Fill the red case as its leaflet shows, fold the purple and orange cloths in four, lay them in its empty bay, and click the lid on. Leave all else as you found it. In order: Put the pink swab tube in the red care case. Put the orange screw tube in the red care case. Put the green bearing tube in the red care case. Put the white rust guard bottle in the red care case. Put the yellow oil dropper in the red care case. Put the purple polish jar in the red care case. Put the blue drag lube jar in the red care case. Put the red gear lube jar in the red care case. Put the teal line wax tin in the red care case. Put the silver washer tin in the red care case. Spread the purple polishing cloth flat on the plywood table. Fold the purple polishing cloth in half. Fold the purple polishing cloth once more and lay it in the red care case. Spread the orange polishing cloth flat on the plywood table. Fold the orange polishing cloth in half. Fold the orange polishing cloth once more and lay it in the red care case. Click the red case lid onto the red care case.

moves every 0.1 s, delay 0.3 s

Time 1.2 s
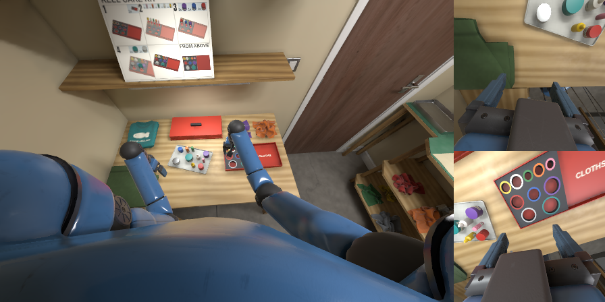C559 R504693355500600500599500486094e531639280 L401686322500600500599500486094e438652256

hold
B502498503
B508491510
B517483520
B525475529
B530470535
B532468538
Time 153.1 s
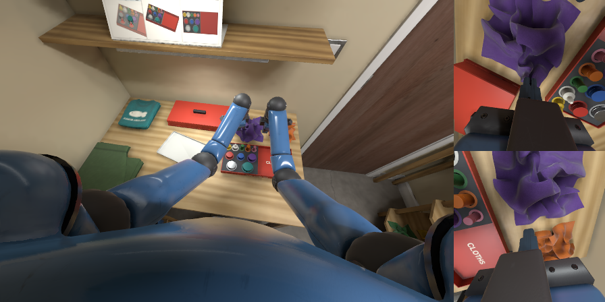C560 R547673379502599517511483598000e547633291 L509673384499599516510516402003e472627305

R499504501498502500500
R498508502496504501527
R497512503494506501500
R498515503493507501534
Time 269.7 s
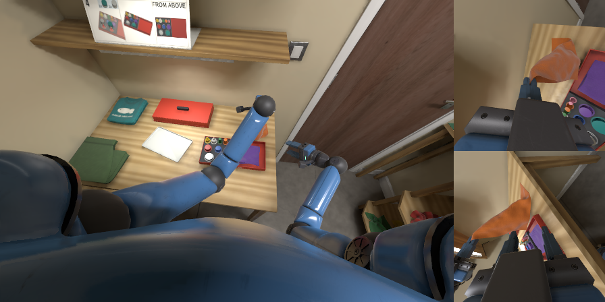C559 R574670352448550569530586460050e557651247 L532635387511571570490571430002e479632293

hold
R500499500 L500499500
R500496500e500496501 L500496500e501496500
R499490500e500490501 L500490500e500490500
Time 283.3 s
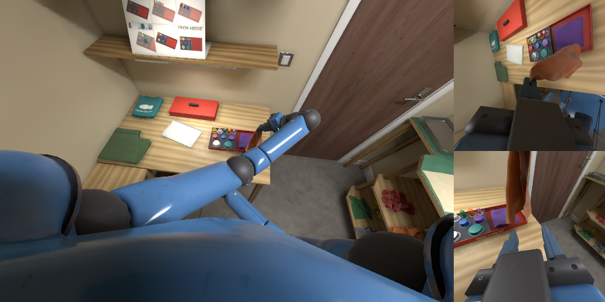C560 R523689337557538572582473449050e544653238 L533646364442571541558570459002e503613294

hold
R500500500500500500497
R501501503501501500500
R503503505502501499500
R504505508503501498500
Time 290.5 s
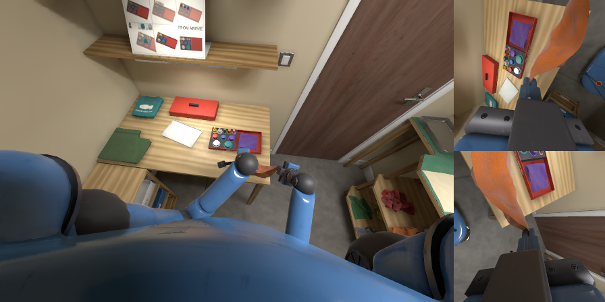C559 R560672322500581558525444579002e543650214 L509662330502584553496554416002e452652258

R503490492495497494500 L499505492498504500500
R502493495497498496500 L499504495498503500500
R501497498
R500499499
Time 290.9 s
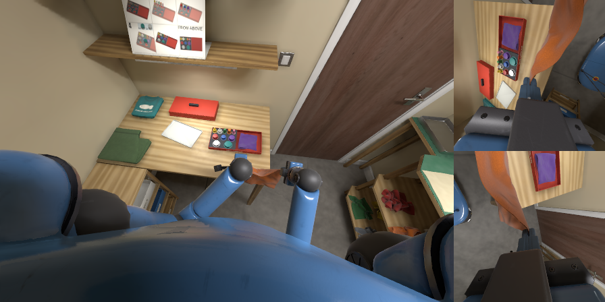C559 R562666317506586550514449585002e545651217 L508665325506586550489550414002e447652254

hold
hold
L500500499
hold
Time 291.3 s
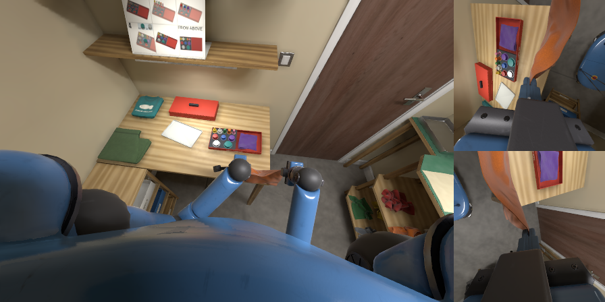C559 R562666317507587550512450586002e545651217 L508666324507587549488550414002e447652254

hold
hold
hold
hold
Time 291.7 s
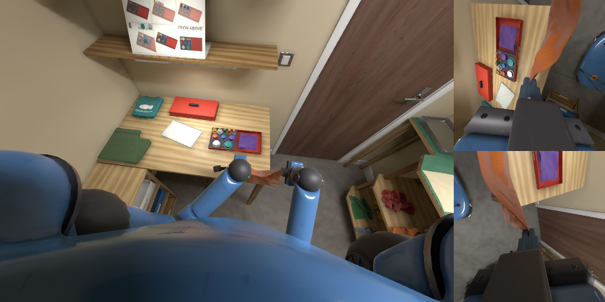C559 R562666317507586550512450586002e545651217 L508666324507587549488550414002e447652254

hold
hold
hold
hold
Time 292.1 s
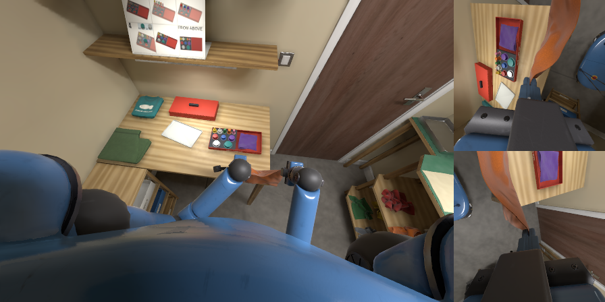C559 R562666317507586550512450586002e545651217 L508666324507587549488550414002e447652254

hold
hold
hold
hold
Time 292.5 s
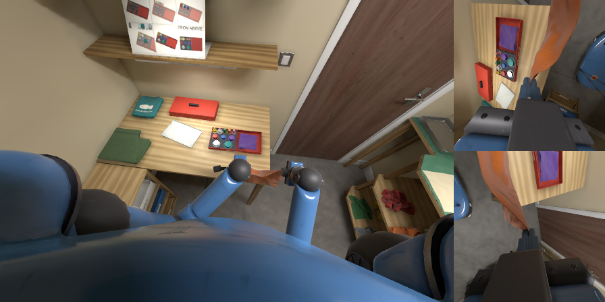C559 R562666317507586550512450586002e545651217 L508666324507587549488550414002e447652254

hold
hold
hold
hold
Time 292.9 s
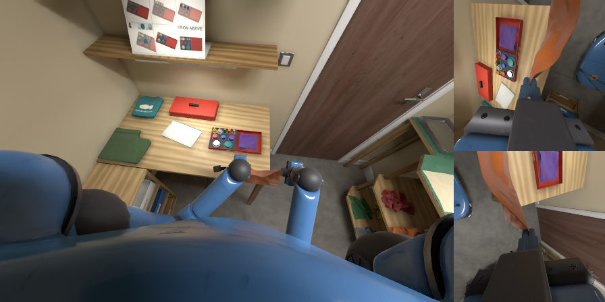C559 R562666317507586550512450586002e545651217 L508666324507587549488550414002e447652254

hold
R500500500
R501503498499500500500 L499503498
R501506496498500500500 L499506496
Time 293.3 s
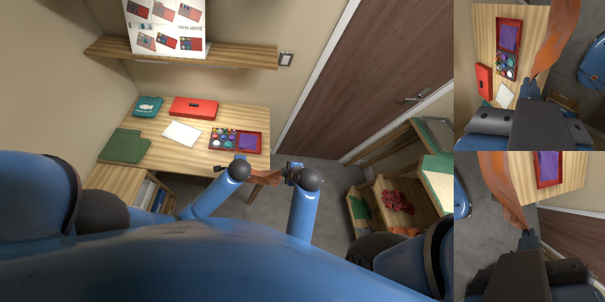C559 R562666317507586550512450586002e545651217 L508666324507587549488550414002e447652254

R502511493498500500500 L498511494498501501500
R503515492498500500500 L498515492497501501500
R503519491497500501500 L498519492497500500500
R503522491496499501500 L498522492497500500500
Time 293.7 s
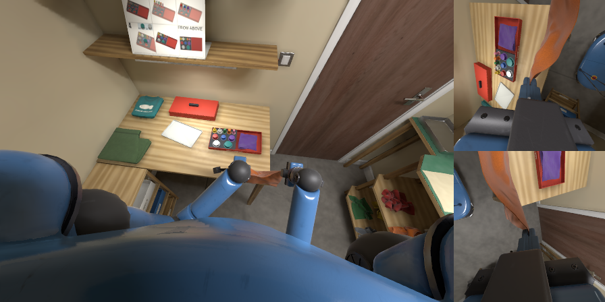C560 R562668315507587548512452587002e544651216 L507668323507587548488548413002e445653253

R502523493496499500500 L498523493497500501500
R501523495497500500500 L499523495497500501500
R501521497497500500500 L499521497497500500500
R501518498 L500518499498500500500
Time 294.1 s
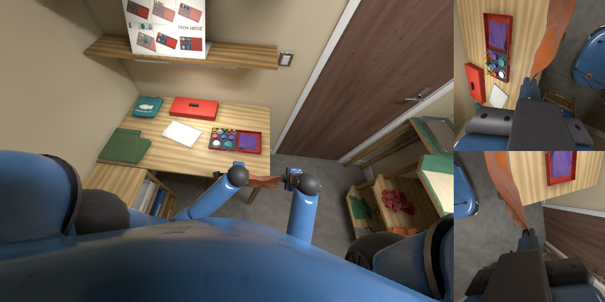C559 R564678312506590543512456589002e543650212 L506678320506589544487545411002e442653250

R500513499498500500500 L500513499498500500500
R499508499 L500508499
hold
R500501500
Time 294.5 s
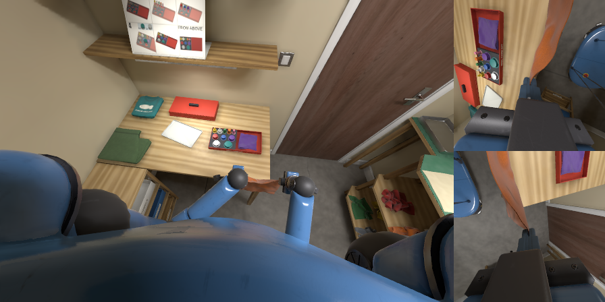C559 R564686311506591540512459590002e542649211 L506686319506591541487541410002e440653249

hold
L500500500
hold
hold
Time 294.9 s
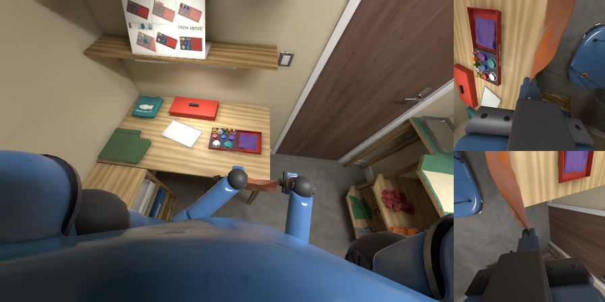C559 R564687311506592540512460591002e542649211 L506687319506591541487541410002e440653249

hold
hold
hold
hold
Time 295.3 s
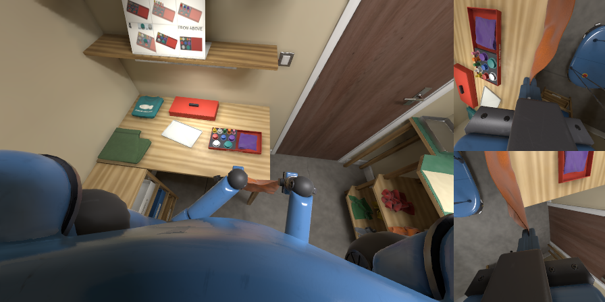C559 R564687311506591540512460591002e542649211 L506687319506591541487541410002e440653249

hold
hold
R500500503 L499500504
R501501507499500501500 L498501508499500501500
R502502513498500501500 L497502513498500501500
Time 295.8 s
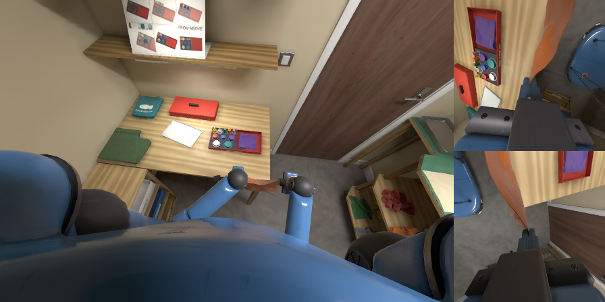C559 R564687311506591540512460591002e542649211 L506687319506591541487541410002e440653249

R502504517497500500500 L497504517497500500500
R502505521496500500500 L498506522496500500500
R503506523496500501500 L499506524496500501500
R503507524495500501500 L501506524496500501500
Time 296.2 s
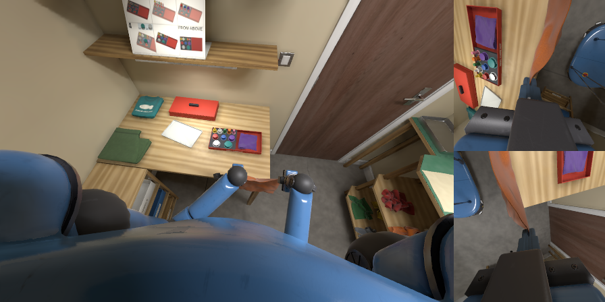C559 R564687315505592538513461591002e544651218 L505687323505592539487539409002e443653252

R503508524495500500500 L502507524496500501500
R503508524496500500500 L503508524496500500500
R503508524496500501500 L503508524496500500500
R503509524496500501500 L503509524496500501500
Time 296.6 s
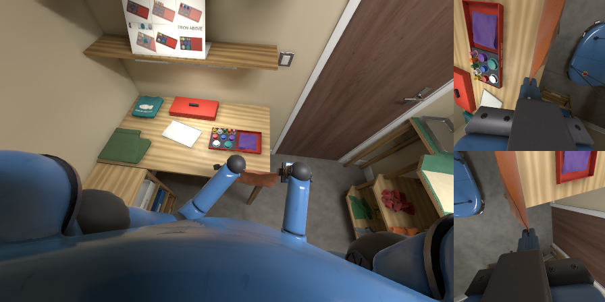C560 R565691325504595532513468594002e547653231 L505690333504594533487533407002e450652259

R503510523496500500500 L503509524496500501500
R504510523496500500500 L503510523496500500500
R504510523497500500500 L503510523497500500500
R503511523497500501500 L503511523497500500500
